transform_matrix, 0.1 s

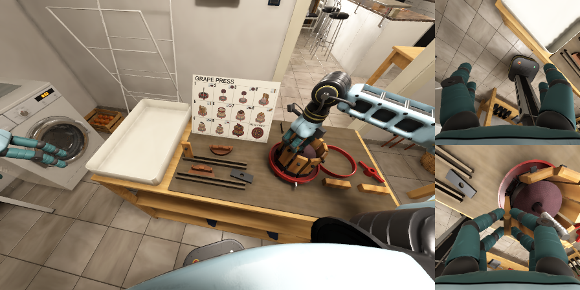R 372 -368 1046, -1 0 -100, 18 -98 0, 6, tips 19 -12 130, 19 11 131, -19 12 131, -19 -11 131. L 401 379 1151, 1 0 -100, 27 -96 0, 112, tips 19 66 131, 19 -66 131, -19 -66 131, -19 66 131. Base. Camera 126 -19 1462, 60 -15 -79, -25 -97 0
right matrix: 0.984 0.176 -0.006 0.372 0.176 -0.984 -0.002 -0.368 -0.006 0.001 -1.000 1.046; gripper: 0.006; thumb: 0.019 -0.012 0.130; index: 0.019 0.011 0.131; middle: -0.019 0.012 0.131; ring: -0.019 -0.011 0.131
left matrix: 0.964 0.268 0.005 0.401 0.268 -0.964 -0.001 0.379 0.005 0.002 -1.000 1.151; gripper: 0.112; thumb: 0.019 0.066 0.131; index: 0.019 -0.066 0.131; middle: -0.019 -0.066 0.131; ring: -0.019 0.066 0.131
base: 0.000 0.000 0.000

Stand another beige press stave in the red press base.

right matrix: 0.984 0.176 -0.002 0.372 0.176 -0.984 -0.003 -0.368 -0.003 0.003 -1.000 1.026; gripper: 0.000; thumb: 0.019 0.000 0.125; index: 0.019 -0.007 0.122; middle: -0.019 -0.006 0.122; ring: -0.019 0.008 0.122
left matrix: 0.963 0.268 0.005 0.401 0.268 -0.964 -0.001 0.380 0.004 0.002 -1.000 1.151
